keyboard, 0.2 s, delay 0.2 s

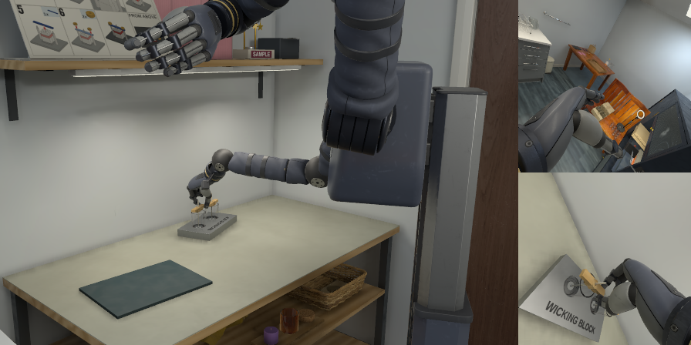R -188 514 1705, 11 90 41, -93 -6 38, 4, tips 15 33 124, 16 59 125, 7 45 63, -10 42 56, -22 42 51. L -169 -6 741, -87 39 -30, -33 -3 94, 96, tips 15 12 123, 21 -106 124, 4 -106 125, -13 -107 122, -28 -104 102. Base. Camera 609, 0 23 97, 100 -1 0

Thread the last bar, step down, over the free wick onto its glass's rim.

R> f3 w1 x4
